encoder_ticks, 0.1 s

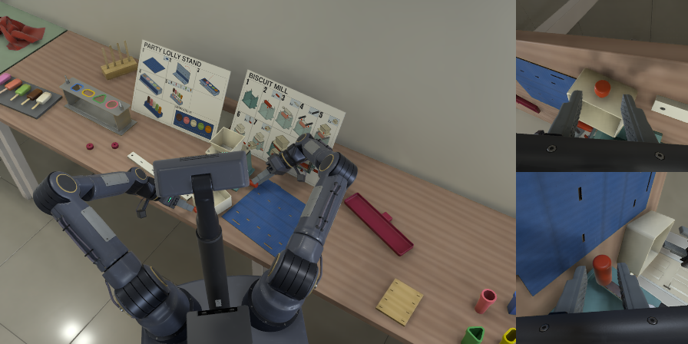R joints 26 66 21 58 12 76 126, 575 -166 45, -14 81 -57, -52 42 74, 34. L joints 30 46 32 103 -2 35 124, 478 95 68, 6 -66 -75, 78 50 -38, 43. Torso joints 499. Base. Camera -629 -36 1468, 66 -7 -75, -12 -99 -1
2347,2801,2289,2707,2186,2911,3486,34,2385,2571,2414,3221,2031,2441,3463,43,499,0,0,2048

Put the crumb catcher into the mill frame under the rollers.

2353,2794,2287,2685,2186,2942,3487,34,2364,2600,2399,3218,2026,2410,3466,43,499,0,0,2048
